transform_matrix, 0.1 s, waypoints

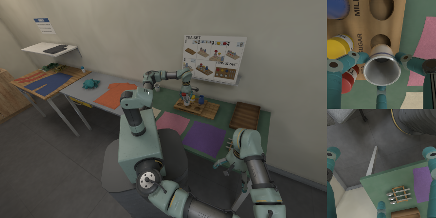R 410 -190 196, 0 0 -100, 0 100 0, 142, tips 0 -82 147, 71 41 147, -71 41 147. L 395 495 110, 0 0 -100, -17 -99 0, 51, tips 0 34 146, 29 -17 146, -29 -17 146. Base. Camera 120 -455 892, 5 75 -66, 98 -18 -13
right matrix: -1.000 -0.001 -0.002 0.410 -0.001 1.000 -0.001 -0.190 0.002 -0.001 -1.000 0.196; gripper: 0.142; thumb: 0.000 -0.082 0.147; index: 0.071 0.041 0.147; middle: -0.071 0.041 0.147
left matrix: 0.986 -0.168 0.003 0.395 -0.168 -0.986 -0.003 0.495 0.003 0.003 -1.000 0.110; gripper: 0.051; thumb: 0.000 0.034 0.146; index: 0.029 -0.017 0.146; middle: -0.029 -0.017 0.146
base: 0.000 0.000 0.000

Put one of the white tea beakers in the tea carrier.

right matrix: -1.000 0.000 -0.001 0.409 0.000 1.000 0.000 -0.190 0.001 0.000 -1.000 0.197
left matrix: 0.982 -0.186 0.008 0.408 -0.186 -0.982 -0.006 0.489 0.009 0.005 -1.000 0.100; gripper: 0.036; thumb: 0.000 0.030 0.145; index: 0.023 -0.013 0.145; middle: -0.023 -0.013 0.144
